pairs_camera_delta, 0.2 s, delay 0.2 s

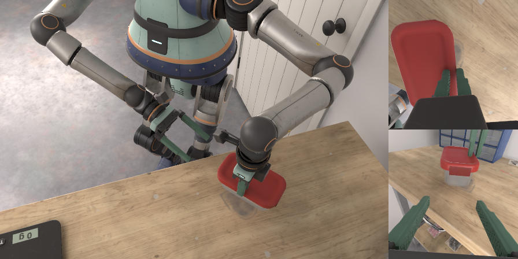R 5 49 894, 76 64 -8, -59 64 -49, 80. L 120 144 773, 0 59 81, -56 67 -49, 11. Camera 807, 0 -60 -80

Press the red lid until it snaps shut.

R: position x=+0 y=+0 z=+0 | L: position x=+10 y=+25 z=+12 rotation rx=-0.2 ry=+0.1 rz=-0.1 grip=-11
